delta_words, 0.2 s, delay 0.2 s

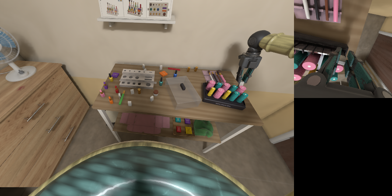R 625 460 544, 13 96 -25, 94 -20 -26, 21. Camera 582, 0 77 64, 100 0 0

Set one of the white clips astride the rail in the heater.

R right 4 down 3 near 9 tipaway 7 tipleft 5 close 9
